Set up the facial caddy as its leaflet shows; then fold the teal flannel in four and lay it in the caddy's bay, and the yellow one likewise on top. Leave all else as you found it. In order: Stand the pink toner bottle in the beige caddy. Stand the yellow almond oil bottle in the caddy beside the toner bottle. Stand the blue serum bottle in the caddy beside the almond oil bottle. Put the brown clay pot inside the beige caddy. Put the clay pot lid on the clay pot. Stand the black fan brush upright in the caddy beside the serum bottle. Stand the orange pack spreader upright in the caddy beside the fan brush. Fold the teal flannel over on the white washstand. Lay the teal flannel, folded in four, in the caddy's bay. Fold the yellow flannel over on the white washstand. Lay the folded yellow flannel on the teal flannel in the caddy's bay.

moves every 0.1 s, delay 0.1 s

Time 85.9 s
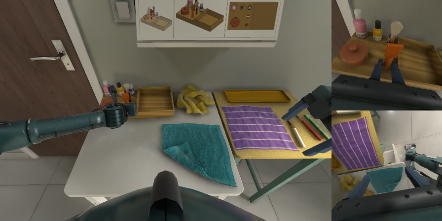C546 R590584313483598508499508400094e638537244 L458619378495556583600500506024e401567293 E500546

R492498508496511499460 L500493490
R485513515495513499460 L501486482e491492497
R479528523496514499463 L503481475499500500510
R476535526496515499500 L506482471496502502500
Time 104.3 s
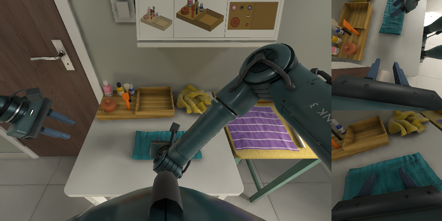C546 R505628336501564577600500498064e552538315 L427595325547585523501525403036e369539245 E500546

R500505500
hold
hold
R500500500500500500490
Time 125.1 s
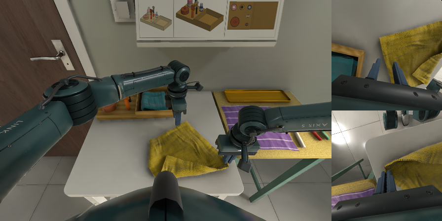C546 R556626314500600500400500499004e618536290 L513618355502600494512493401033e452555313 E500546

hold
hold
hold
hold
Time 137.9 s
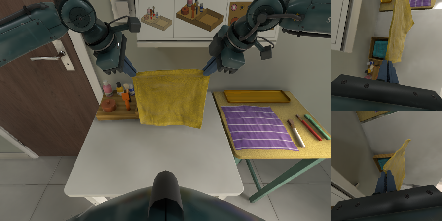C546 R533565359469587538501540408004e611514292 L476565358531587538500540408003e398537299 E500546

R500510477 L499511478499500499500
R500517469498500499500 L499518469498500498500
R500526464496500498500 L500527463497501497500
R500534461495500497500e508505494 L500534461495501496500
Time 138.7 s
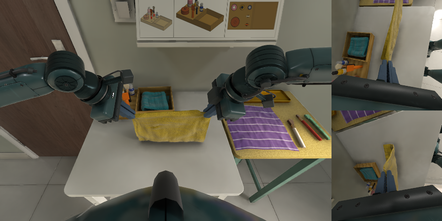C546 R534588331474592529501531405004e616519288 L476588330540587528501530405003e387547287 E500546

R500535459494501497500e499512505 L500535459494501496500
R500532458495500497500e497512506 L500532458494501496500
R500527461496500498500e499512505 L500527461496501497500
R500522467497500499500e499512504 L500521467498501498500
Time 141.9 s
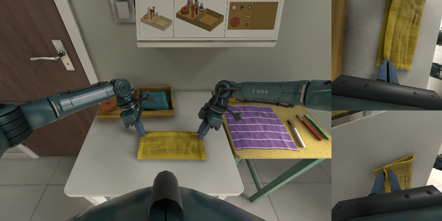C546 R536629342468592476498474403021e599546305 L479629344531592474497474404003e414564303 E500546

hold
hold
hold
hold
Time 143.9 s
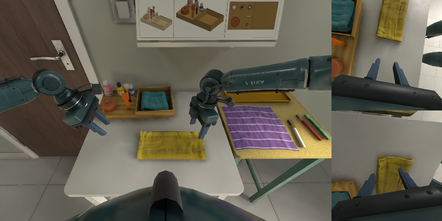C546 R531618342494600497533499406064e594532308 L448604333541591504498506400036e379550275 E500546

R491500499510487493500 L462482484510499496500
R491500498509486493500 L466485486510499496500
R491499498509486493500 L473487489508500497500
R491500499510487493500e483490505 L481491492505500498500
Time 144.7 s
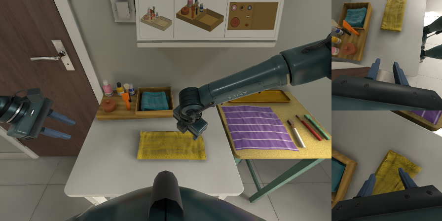C546 R524618340510595528570513430064e581525312 L428595324547585523500526403036e369540245 E500546

R490498499510487493500
R490498498509487492500
R490499498509487493500
R490499499510486493500
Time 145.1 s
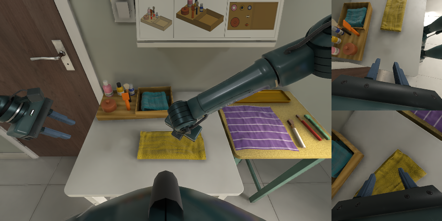C546 R519618340513588545584514448064e573524313 L427595325547585523500525403036e369540245 E500546

R489499499510486493500
R489499498510487493500
R489498498510487493500
R489498498510486493500
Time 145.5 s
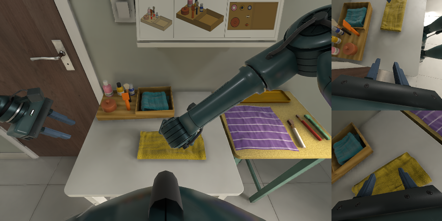C546 R515618339511580559593511466064e565523314 L427595325547585522500525403036e369540245 E500546

R488498498510486493500e476498499
R489499498509487493500e478499499
R490498498508489494500
R493499498506492495500
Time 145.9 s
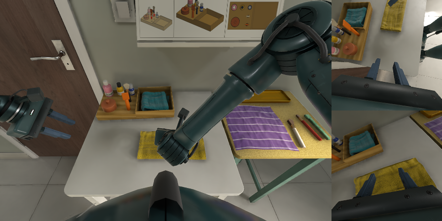C546 R510617338505568573599503490064e555523314 L428595325547585522500525403036e369540245 E500546

R495500499504495497500
hold
R499500500500499500500
R500500500
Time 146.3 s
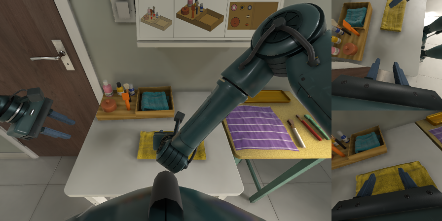C546 R508616338503564577600500497064e551523314 L428595325547585522500525403036e369540245 E500546

hold
hold
hold
hold
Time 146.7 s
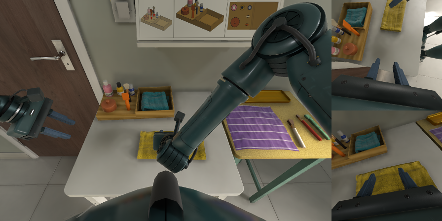C546 R508616338502564576600500497064e551523314 L428595325547585522500525403036e369540245 E500546

R500503500
R501508500500499500500
R501516499500497500500
R502522499500496500500
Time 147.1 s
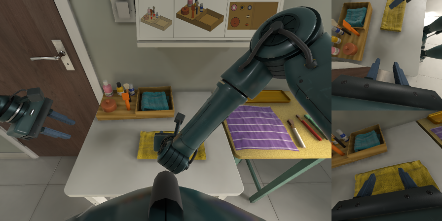C546 R508619338501564577600500499064e551524314 L428595325547585522500525403036e369540245 E500546

R501522500500497500500
R501520500
R500516500
R500511500e503514501
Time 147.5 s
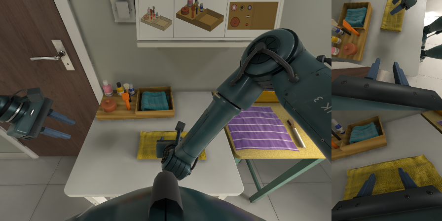C546 R508628338499564577600500502064e550532315 L428595325547585522500525403036e369540245 E500546

hold
hold
hold
R500500500500500500490
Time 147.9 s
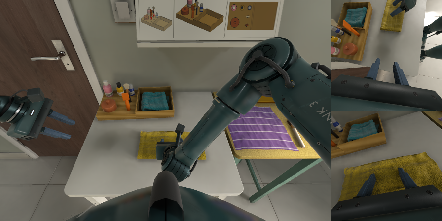C546 R508630338499564577600500502064e551535315 L427595325547585523500525403036e369540245 E500546

R500501500500500500490
R500501500500500500490
R500500500500500500490
R500500500500500500490
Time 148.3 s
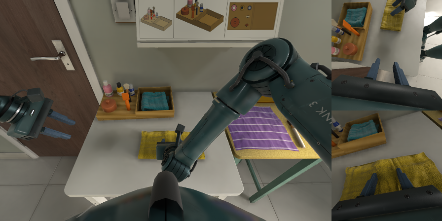C546 R508630338499564577600500502049e551536315 L428595325547585522500525403036e369540245 E500546

R500500500500500500490
R500500500500500500490
R500500500500500500490
R500501500500500500490
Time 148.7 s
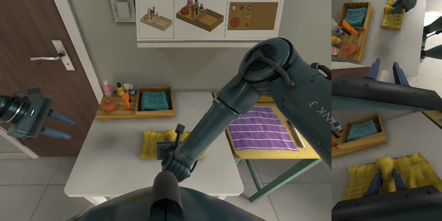C546 R508630337499564577600500502029e551535315 L428595325547585522500525403036e369540245 E500546

R500501500500500500490
R500500500500500500490
R500500500500500500492
R500501500500500500493
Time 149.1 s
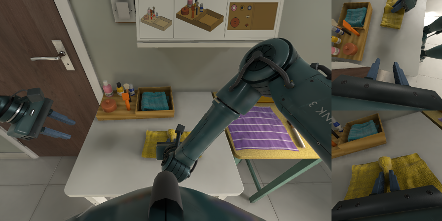C546 R508630337498564577600500502011e551536315 L428595325547585523500525403036e369540245 E500546

R501501500499500500495
R501501501499500500495
hold
R500498500
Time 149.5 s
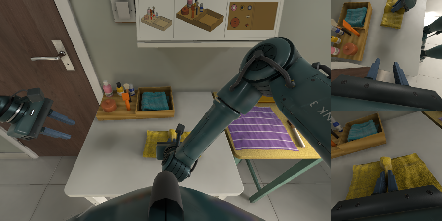C546 R508630338498564577600500502008e551535315 L428595325547585523500525403036e369540245 E500546

R500494500
R500493500
R500496500
hold
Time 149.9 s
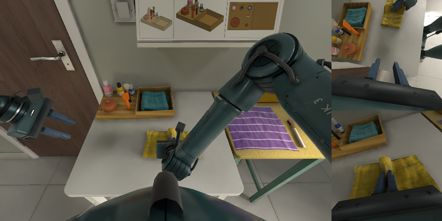C546 R508628337498565576600500502008e552534315 L428595325547585522500525403036e369540245 E500546

hold
R500494501
R500487501
R500476501
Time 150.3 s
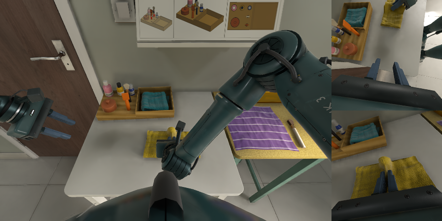C546 R508626338499565576600500502008e552533315 L428595325547585522500525403036e369540245 E500546

R501466502
R502458506
R502453511
R505453517
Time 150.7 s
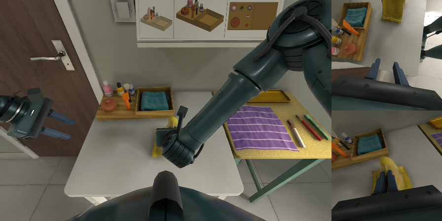C546 R509610340498565576600500502008e556520314 L428595325547585522500525403036e369540245 E500546

R508457524501499500500
R514466532e532479489
R521476538500499500500e544498493
R526487542e547513496 L500500500
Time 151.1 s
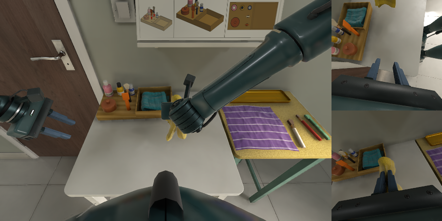C546 R514593352498564577600500503008e568506309 L428595325547585522500525403036e369540245 E500546

R529496543500499499500e543520497
R529500542501498499500e536524497
R528502541e528521497
R524503541500499500500e515516499
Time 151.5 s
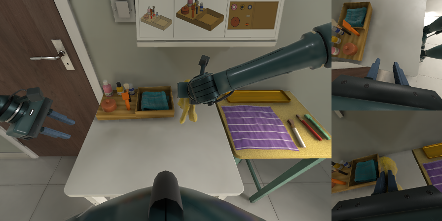C546 R526591370496564576600500505008e586514307 L427595324547585523500525403036e369540245 E500546

R519503541500499500500e509517501
R511502539e501517504
R503502536500499500500e490511507
R491505531
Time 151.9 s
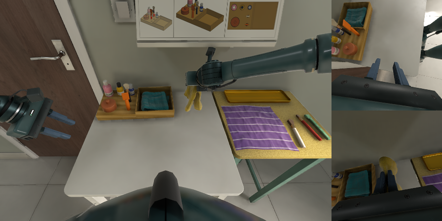C546 R533592388496565576600500506008e591521308 L427595324547585523500525403036e368540245 E500546

R482509525
R476515513
R472520502
R471522498
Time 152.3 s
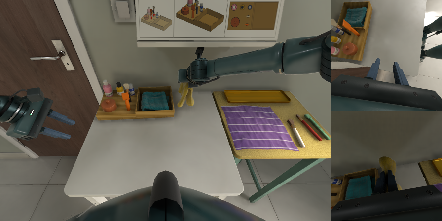C546 R525597397495565576600500506008e581526312 L427595324547585522500525403036e369540245 E500546

R471521499
R469516499
R465509499500500502500
R463504498500500504500
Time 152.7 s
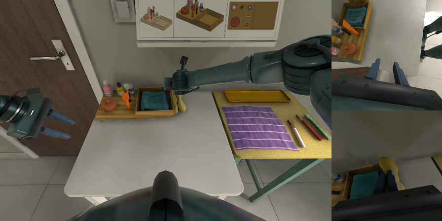C546 R511605396495564576600500506008e569534315 L427595324547585522500525403036e369540245 E500546

R464503498500499505500
R465504499500499506500
R466506499500500506500
R467509498500500506500
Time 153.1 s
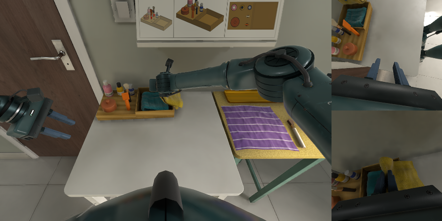C546 R495607396490564576599508506008e558539316 L427595324547585522500525403036e369540245 E500546

R469512498500499506500
R474516498500500505500
R479520498500500504500
R486518499
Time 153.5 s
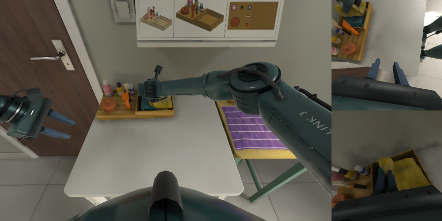C546 R482613395485564576599516506008e548546314 L427595324547585522500525403036e369540245 E500546

R492512500500499501520
R497506500
hold
hold
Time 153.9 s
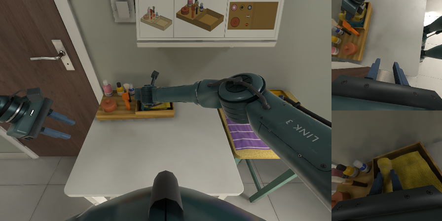C546 R479618395484563576598517507022e543551312 L427595324547585522500525403036e369540245 E500546

hold
hold
R501496496502501500504
R502490492505501500500
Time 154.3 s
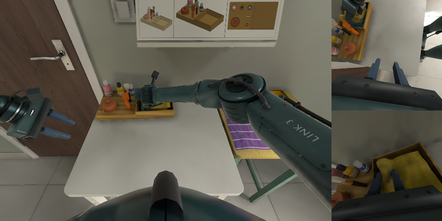C546 R479618394484563576598517507029e543551313 L427595324547585522500525403036e369540245 E500546

R505481485508500500500
R510475478511500501508
R520475473511501501500
R530479470510501500500e536479503
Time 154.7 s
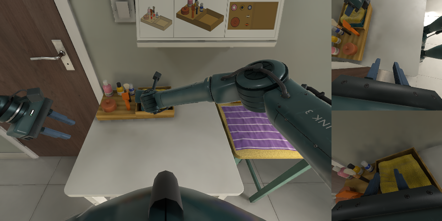C546 R483609386484552584598517509040e551545315 L427595324547585522500525403036e369540245 E500546

R538483469508501499500
R542487469506502498500e531477499
R544490469503502497500e526472497
R544490469500502496500e528469494
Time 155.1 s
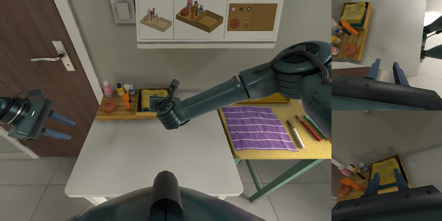C546 R500603373486543589599514508040e566536315 L427596324547585522500525403036e368540245 E500546

R545490468497502496500e532472491
R546491468494503495500
R545492467491503495500
R544493467489502495500e543483481
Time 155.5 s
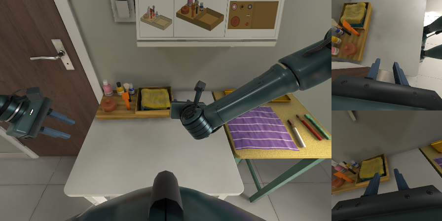C546 R520597358492549587600508505040e580523312 L427594324547585523500525403036e369540245 E500546

R544493468488502495500e552494476
R540495470486502496500e554503472
R528498479484501496500e539503476
R515500488484501496500e518495486
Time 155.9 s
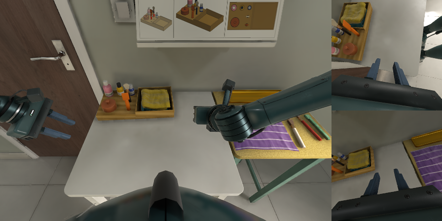C546 R537595345497565576600503502040e601520302 L427595324547585523500525403036e368540245 E500546

R506501494488501497500
R502501497492500499500
hold
hold
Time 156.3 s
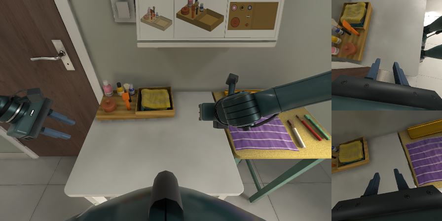C546 R540595342499576565600500501040e606518297 L427595324547585522500525403036e369540245 E500546

hold
hold
hold
hold
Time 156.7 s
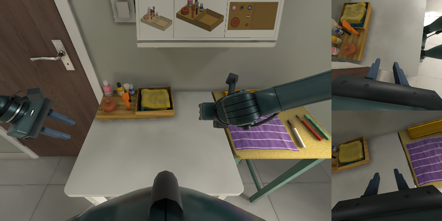C546 R540595343499576564600500501040e606518297 L427595324547585522500525403036e369540245 E500546

hold
hold
hold
hold
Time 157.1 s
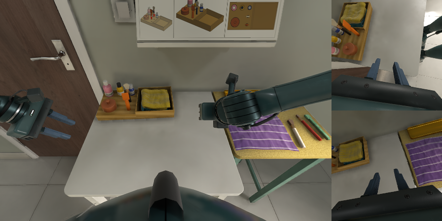C546 R540595343499576564600500501040e606518297 L427595324547585522500525403036e369540245 E500546

hold
hold
hold
hold
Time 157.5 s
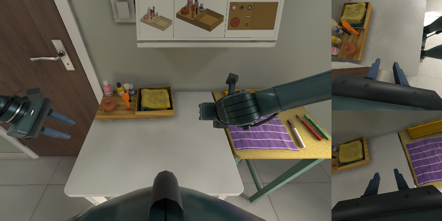C546 R540595343499576564600500501040e606518297 L427595324547585522500525403036e369540245 E500546

hold
hold
hold
hold
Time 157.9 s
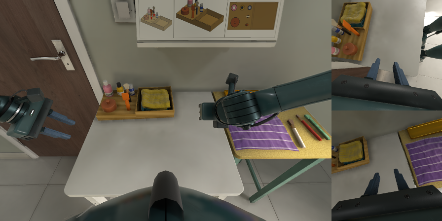C546 R540595343499576564600500501040e606518297 L427595324547585522500525403036e369540245 E500546

hold
hold
hold
hold
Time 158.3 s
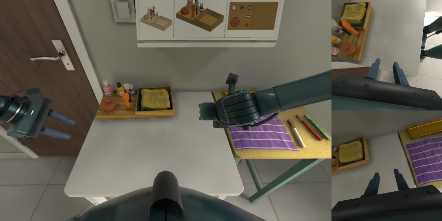C546 R540595343499576564600500501040e606518297 L427595324547585522500525403036e369540245 E500546

done
